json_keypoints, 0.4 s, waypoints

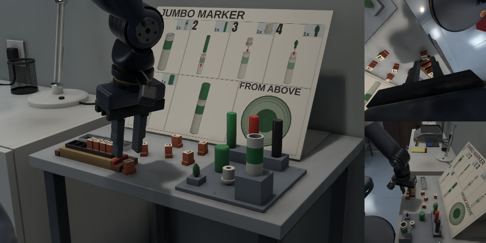R 416 136 49, -3 20 -98, -100 -10 1, 30. Base. Camera 58 -608 345, 51 81 -29, 84 -54 -2
{"arm": {"points": [419.0, 111.9, 166.1, 440.6, 138.4, 48.4, 391.1, 133.6, 48.7]}, "base": [0.0, 0.0, 0.000]}

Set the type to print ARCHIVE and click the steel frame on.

{"arm": {"points": [418.4, 112.8, 141.9, 440.0, 139.2, 24.2, 390.5, 134.7, 24.6]}, "base": [0.0, -0.1, 0.000]}
